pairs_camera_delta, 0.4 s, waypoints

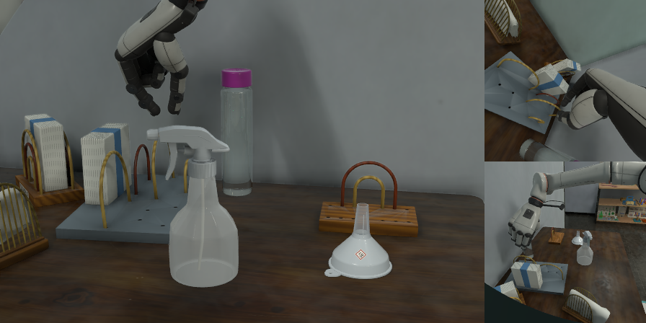R -138 -99 1169, 17 80 57, -97 2 26, 3, tips 21 49 176, 22 84 178, 9 62 105, -14 57 94, -30 55 85. Camera 400, -1 -96 -27

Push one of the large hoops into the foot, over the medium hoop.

position x=-17 y=+8 z=+20 rotation rx=+0.3 ry=-4.0 rz=-3.1 grip=-1 thumb thumb_x=+0 thumb_y=+0 thumb_z=+0 index index_x=+0 index_y=+0 index_z=+0 middle middle_x=+0 middle_y=-1 middle_z=-1 ring ring_x=+0 ring_y=+0 ring_z=+0 little little_x=+0 little_y=+0 little_z=+0
